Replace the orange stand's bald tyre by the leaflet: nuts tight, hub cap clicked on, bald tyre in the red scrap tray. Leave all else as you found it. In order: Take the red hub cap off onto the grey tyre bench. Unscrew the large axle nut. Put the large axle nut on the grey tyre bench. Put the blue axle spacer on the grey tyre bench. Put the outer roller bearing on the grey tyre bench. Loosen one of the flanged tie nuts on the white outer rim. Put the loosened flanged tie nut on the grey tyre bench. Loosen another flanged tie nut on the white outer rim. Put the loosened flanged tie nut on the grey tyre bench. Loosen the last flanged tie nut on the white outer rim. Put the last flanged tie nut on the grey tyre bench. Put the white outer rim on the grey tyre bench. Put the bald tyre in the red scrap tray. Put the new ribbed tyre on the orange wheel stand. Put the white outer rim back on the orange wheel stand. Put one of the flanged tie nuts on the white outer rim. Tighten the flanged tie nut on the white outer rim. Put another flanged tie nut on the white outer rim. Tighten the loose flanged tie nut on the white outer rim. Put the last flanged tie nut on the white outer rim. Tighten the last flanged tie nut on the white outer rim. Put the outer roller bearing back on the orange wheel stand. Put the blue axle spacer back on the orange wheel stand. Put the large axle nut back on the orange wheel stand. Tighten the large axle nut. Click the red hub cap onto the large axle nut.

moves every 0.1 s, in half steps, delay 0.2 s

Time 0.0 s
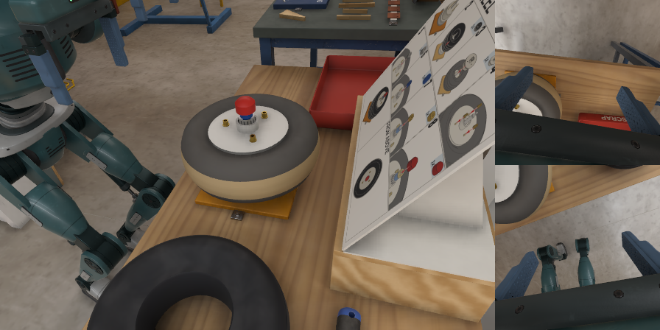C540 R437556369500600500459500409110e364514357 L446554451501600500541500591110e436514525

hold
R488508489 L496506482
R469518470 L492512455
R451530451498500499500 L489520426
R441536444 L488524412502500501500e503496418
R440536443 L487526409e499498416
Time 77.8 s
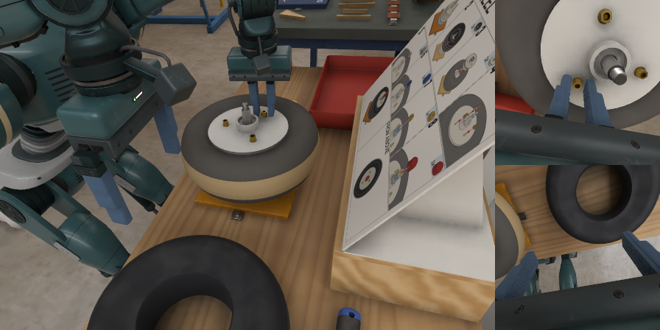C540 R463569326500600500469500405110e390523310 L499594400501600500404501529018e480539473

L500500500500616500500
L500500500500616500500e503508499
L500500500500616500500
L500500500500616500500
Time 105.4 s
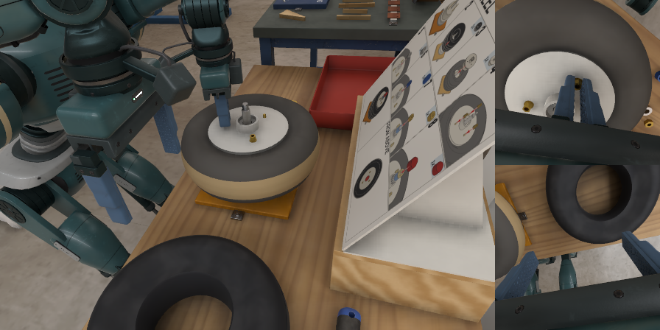C540 R463569326500600500469500405110e390523310 L479594396501600500487500599009e480540471

L502500501500384500500
L502500501500384500500
L502500501500384500500e489474499
L501500503500384500500
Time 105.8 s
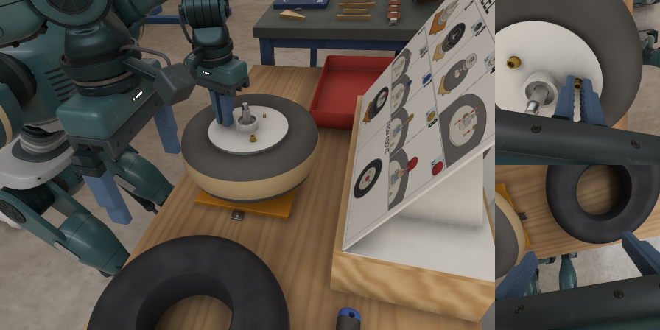C540 R463569326500600500469500405110e390523310 L479594396501600500412501548009e478535471

L501500503500384500500
L501500503500382500500
L501500503502384501500
L499500502502384501500
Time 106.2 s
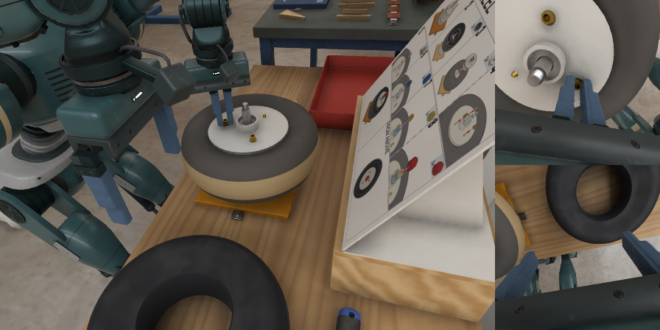C540 R463569326500600500469500405110e390523310 L479594396501600499406500467009e476530471

L499500502500384500500e483470493
L499500502500384500500
L499500502502384501500
L499500502502384501500
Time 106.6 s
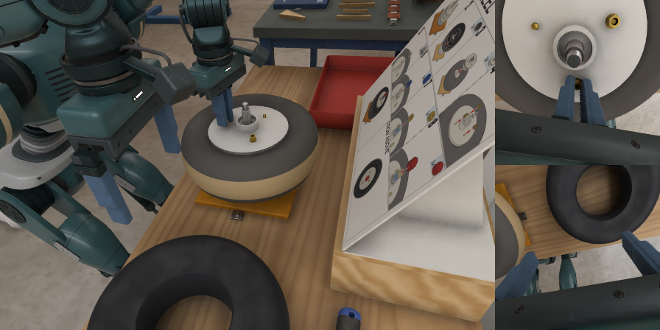C540 R463569326500600500469500405110e390523310 L479594396501600499452500412009e474526470

L499500502502384501500
L499500502500392500510
L500500500500430500509
L500498500500476500500
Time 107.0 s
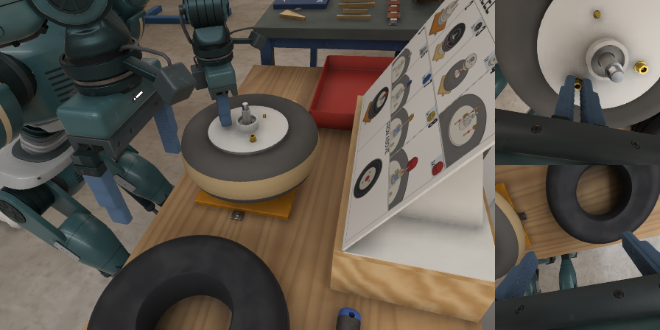C540 R463569326500600500469500405110e390523310 L479594396501600499542499409009e469519468

L500500500502518501500e499500497
L500500500500548500500
L500500500500580500500
L502500501500604500500
